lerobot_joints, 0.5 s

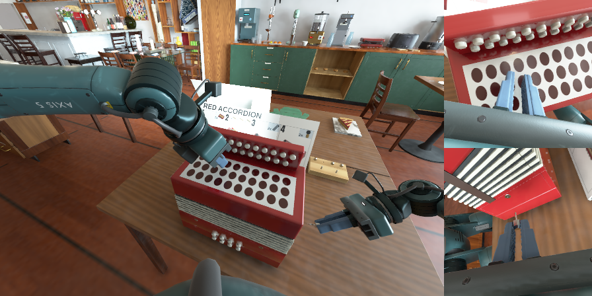R joints 93 94 -121 114 -38 56 -66, 308 -280 96, 4 83 -56, 82 -34 -45, 10. L joints 110 29 -91 120 -91 66 42, 395 -20 266, 31 -39 -87, -80 -60 -1, 12. Torso joints 339. Base. Head -4 38. Camera 115 -6 519, 78 -6 -62, -7 -100 0
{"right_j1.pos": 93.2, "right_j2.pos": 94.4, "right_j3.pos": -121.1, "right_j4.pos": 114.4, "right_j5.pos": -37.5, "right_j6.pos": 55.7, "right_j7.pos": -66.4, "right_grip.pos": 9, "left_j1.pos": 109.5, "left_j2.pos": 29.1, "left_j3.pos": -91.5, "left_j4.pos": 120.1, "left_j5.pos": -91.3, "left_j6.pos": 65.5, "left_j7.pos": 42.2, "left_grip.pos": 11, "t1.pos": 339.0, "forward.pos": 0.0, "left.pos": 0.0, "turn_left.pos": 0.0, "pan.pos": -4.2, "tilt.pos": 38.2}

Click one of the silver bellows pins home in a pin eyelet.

{"right_j1.pos": 86.2, "right_j2.pos": 95.5, "right_j3.pos": -125.6, "right_j4.pos": 120.9, "right_j5.pos": -25.1, "right_j6.pos": 40.6, "right_j7.pos": -77.7, "right_grip.pos": 0, "left_j1.pos": 109.4, "left_j2.pos": 29.0, "left_j3.pos": -91.6, "left_j4.pos": 120.3, "left_j5.pos": -91.6, "left_j6.pos": 65.4, "left_j7.pos": 42.4, "left_grip.pos": 11, "t1.pos": 340.7, "forward.pos": 0.0, "left.pos": 0.0, "turn_left.pos": 0.0, "pan.pos": -4.2, "tilt.pos": 38.2}
